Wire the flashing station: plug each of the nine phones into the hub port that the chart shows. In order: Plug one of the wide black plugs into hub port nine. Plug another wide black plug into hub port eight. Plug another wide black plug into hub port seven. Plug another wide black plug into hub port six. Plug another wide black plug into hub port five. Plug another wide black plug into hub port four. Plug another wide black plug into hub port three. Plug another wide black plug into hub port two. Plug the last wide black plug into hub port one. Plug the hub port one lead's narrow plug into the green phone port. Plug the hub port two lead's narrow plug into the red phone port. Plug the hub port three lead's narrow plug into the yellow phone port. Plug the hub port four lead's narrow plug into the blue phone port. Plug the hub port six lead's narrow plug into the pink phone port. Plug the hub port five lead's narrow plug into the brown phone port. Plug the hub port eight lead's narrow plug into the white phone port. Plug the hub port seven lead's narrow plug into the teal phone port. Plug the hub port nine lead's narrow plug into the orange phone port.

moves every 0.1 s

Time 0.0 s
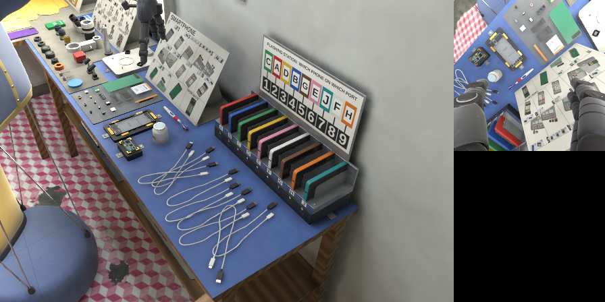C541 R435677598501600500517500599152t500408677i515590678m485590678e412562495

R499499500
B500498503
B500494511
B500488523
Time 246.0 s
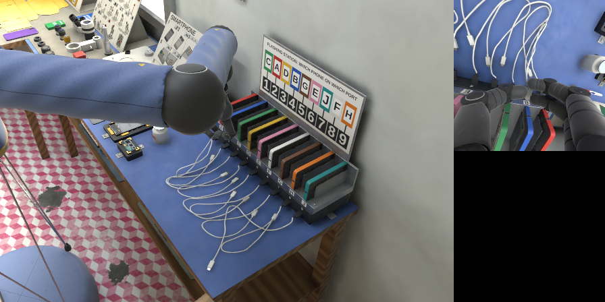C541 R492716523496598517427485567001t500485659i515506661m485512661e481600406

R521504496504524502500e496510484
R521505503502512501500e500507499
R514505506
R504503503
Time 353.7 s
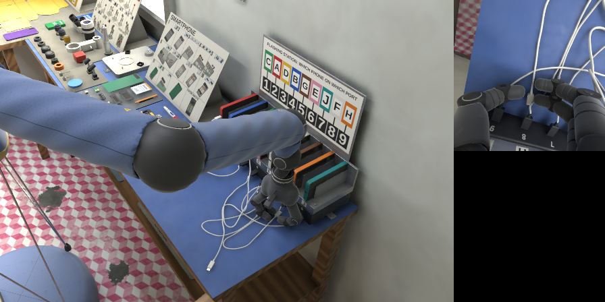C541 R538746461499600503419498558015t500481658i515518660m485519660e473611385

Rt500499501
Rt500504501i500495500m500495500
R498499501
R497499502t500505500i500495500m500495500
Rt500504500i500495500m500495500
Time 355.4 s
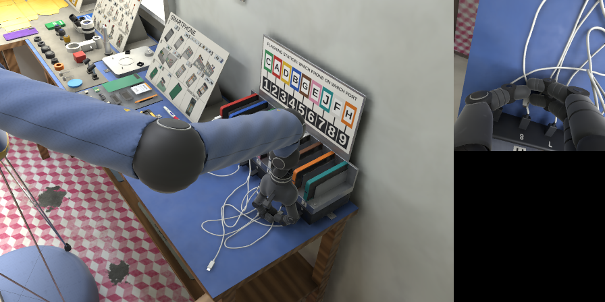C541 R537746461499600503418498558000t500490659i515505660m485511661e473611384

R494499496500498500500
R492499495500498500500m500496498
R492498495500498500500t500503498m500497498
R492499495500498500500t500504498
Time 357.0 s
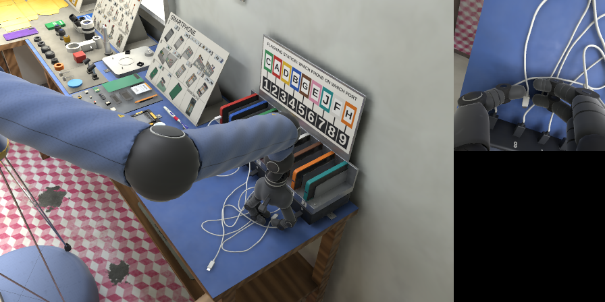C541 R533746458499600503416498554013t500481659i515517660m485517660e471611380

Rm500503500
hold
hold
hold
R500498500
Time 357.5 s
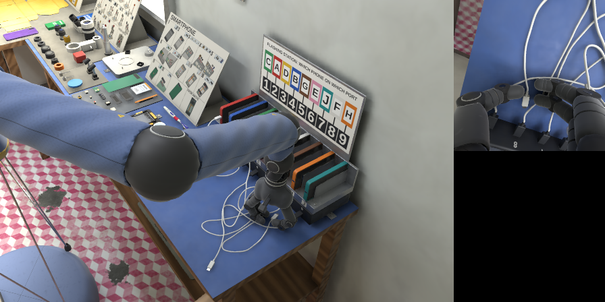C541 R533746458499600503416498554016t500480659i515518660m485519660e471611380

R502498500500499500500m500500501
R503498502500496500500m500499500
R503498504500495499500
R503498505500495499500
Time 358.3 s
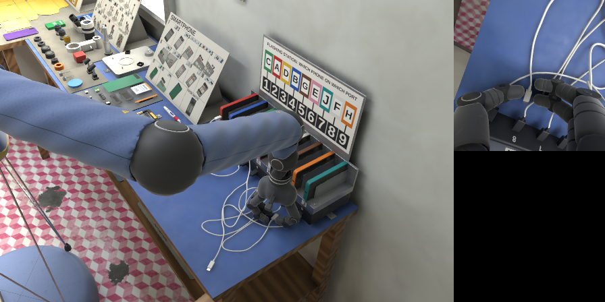C541 R535746460499600503411497546015t500480659i515518660m485518660e473611383

hold
hold
hold
R500499501t500505500i500495500m500495500
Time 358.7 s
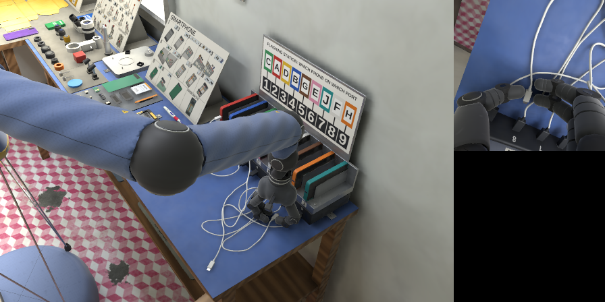C541 R535746460499600503411498546014t500481659i515518660m485518660e473611383

R501499501e504499506
R501498501i500495500m500495500
Rt500504500i500495500m500495500
Ri500495500m500495500
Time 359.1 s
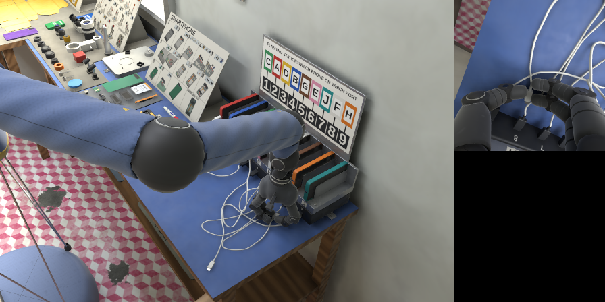C541 R536746460499600503411498546004t500486659i515512661m485513660e473610384

Rt500498500i500494500m500500499
Ri500494499m500500499
Ri500493498
Rt500501499i500498499
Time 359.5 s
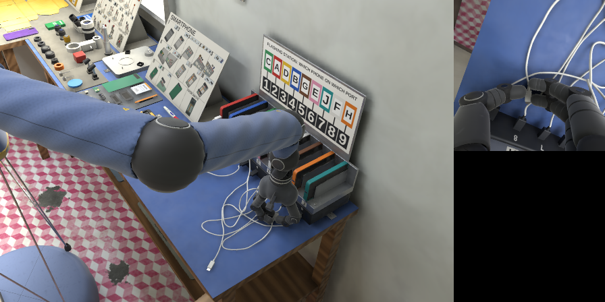C541 R536746460499600503411498546004t500483659i515507661m485513660e473610384

Rt500505498i500498498m500497499
hold
hold
R496492495500503500500
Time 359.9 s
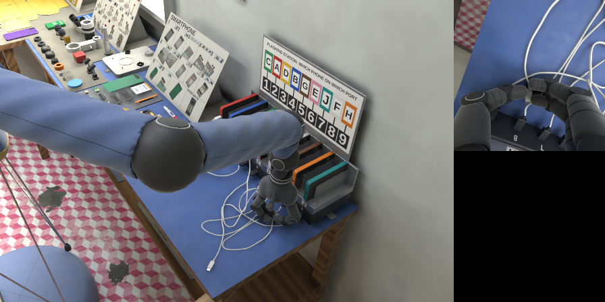C541 R536746460499600503412498547002t500485658i515507660m485513660e473610384

R494486489500506500500i500497498
R494481487500508500500
R496479490500510500500t500504498
R498478493500511500500i500496498m500496498
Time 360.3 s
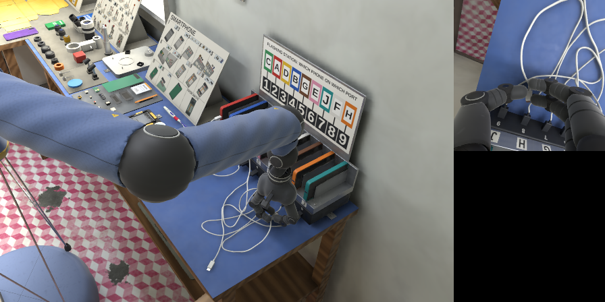C541 R534739455500600504418498558002t500485658i515507660m485513660e470609377

R498478494499511501500t500505498
R499479495499510501500m500495498
R499482496500509500500t500506497i500495498
R498489497i500495497m500494497
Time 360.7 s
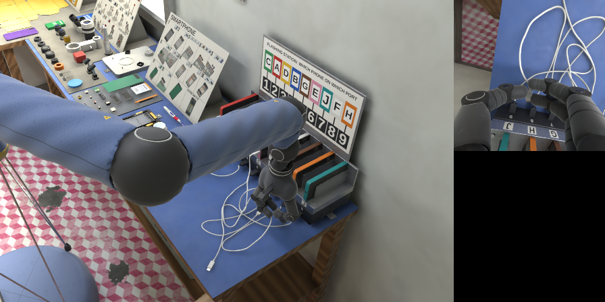C541 R534731453500600504427498568001t500486659i515507660m485513660e468607373

Rt500507496i500494497
R499498500m500493497
Rt500508496
R499496501i500493496m500492496
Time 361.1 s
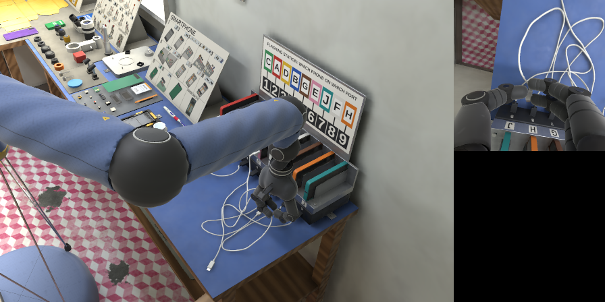C541 R534731453500600504427497568001t500486659i515506661m485513660e467607373

R496483506500501500500t500509495
R493470513500502500500m500491496e501490502
R489463524501503500500i500493496e503488506
R485465535502505499500e505490510
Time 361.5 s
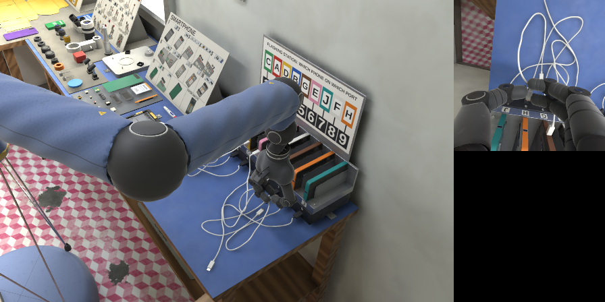C541 R531720460501600505430497571001t500486659i515506660m485513661e467604373

R482477544502508499500
R480490549503509499500
R479498551504510499500
R482500549504509499500e511500521
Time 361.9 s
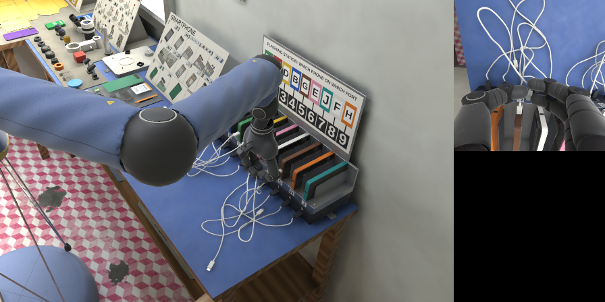C541 R523716481504600509440495580001t500486659i515506660m485513661e471603379

R492503538503506499500e511500522
R504505525502503499500
R506505511
hold
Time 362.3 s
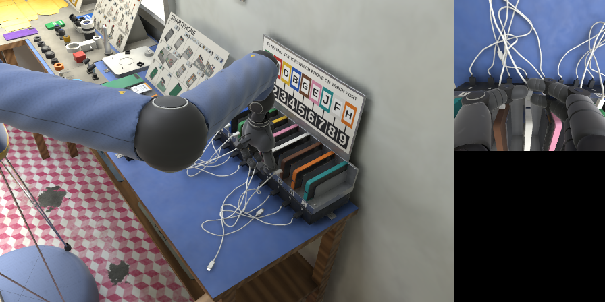C541 R524719490505599511443494582001t500486659i515506660m485513661e474602387

hold
hold
hold
R499499501
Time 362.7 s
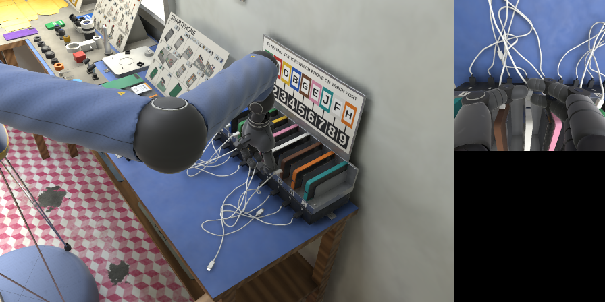C541 R524718490505599511443494582001t500486659i515506660m485513661e474603387

hold
hold
hold
hold
hold
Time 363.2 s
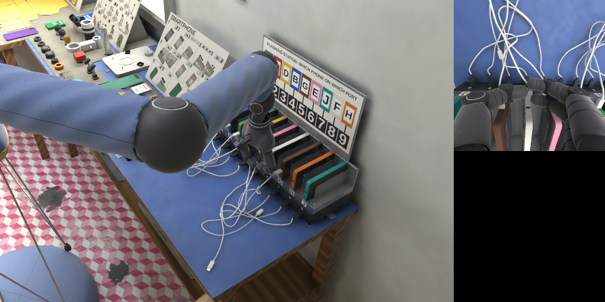C541 R524719490505599511443494582001t500486659i515506660m485513661e474603387

hold
hold
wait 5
R502498503505500494500
R506498505509500488500
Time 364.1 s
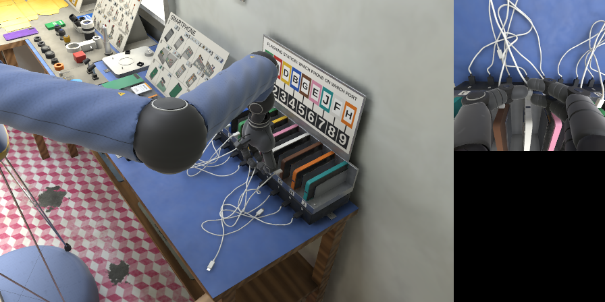C541 R525719490508599514443493582000t500486659i515505660m485513661e473603385

R506499503507501490500
R504499504
R504500506
R504502505501500499500
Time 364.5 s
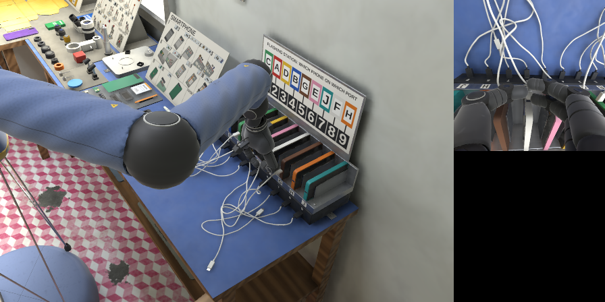C541 R528719492516597519443493582000t500486659i515505660m485513661e472605381

R503501503
hold
R501498501
hold
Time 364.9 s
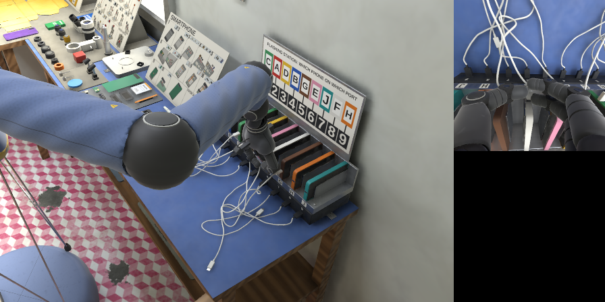C541 R528720492516597520443493582000t500486659i515505660m485513661e471605381

hold
R500498501
R498498500
R497498499
R496497498
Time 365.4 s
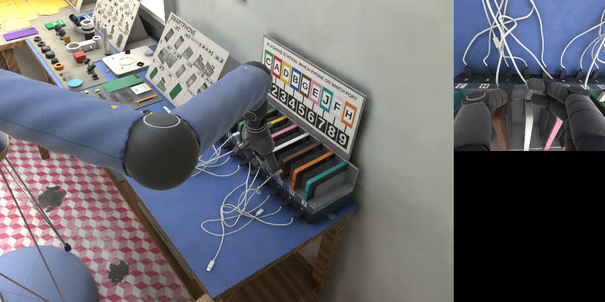C541 R528720492517597520443493582000t500486659i515505660m485513661e471606380

hold
hold
hold
hold
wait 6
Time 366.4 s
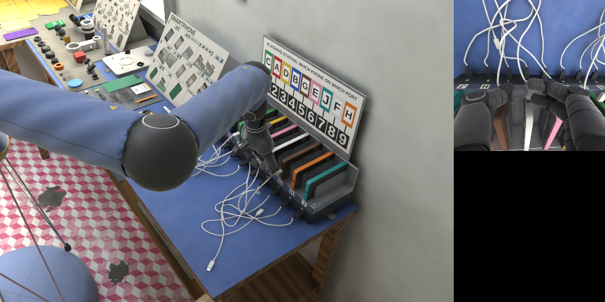C541 R527719492517597520443493582000t500486659i515505660m485513661e471606379

hold
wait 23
R497498500498500495500
R497497500497501490500
R497497501496502488500
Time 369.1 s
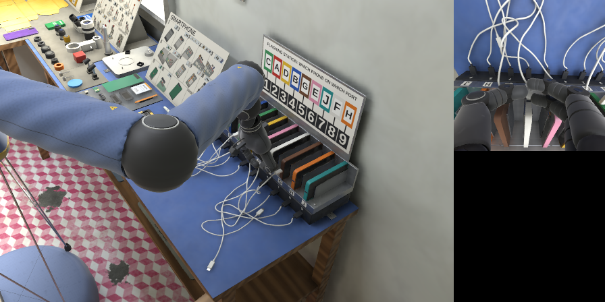C541 R527719492525595517443500582000t500486659i515505660m485513661e471606379

R498497501497503489500
R498498501498502493500
hold
hold
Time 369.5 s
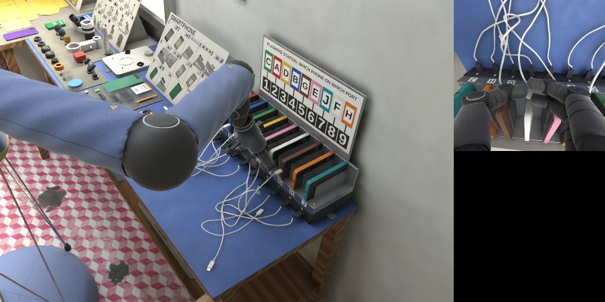C541 R527719492533593515446506584000t500486659i515505660m485513661e471606380

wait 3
R499498501
R500499501
R501499501
R500499501
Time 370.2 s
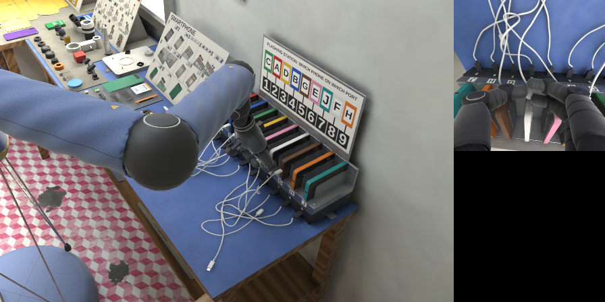C541 R528719492533593515446506584000t500486659i515505660m485513661e471606380

R500499501
R500499501
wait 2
R500499501
R501499502
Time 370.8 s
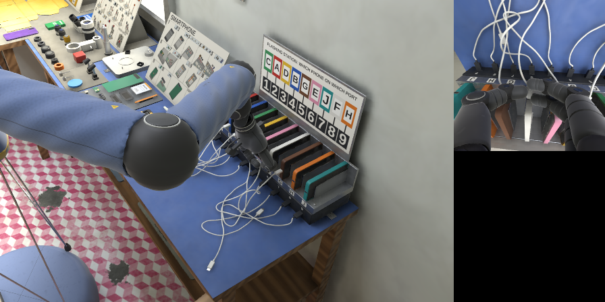C541 R528719492533593515445506584000t500486659i515505660m485513661e471606380

hold
R501499502
hold
hold
R501499502t500511494i500493496m500489495
